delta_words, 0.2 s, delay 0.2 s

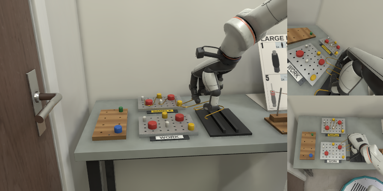R 186 314 751, -4 100 -1, -28 0 96, 21, tips 24 38 154, 24 96 156, 9 64 91, -14 60 82, -31 59 74. Camera 1196, -1 33 94, 100 3 0

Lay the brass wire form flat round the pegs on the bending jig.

R left 35 near 2 ccw 15 tipleft 1 close 15t500503499i500497499m500500500r500499500l501500500
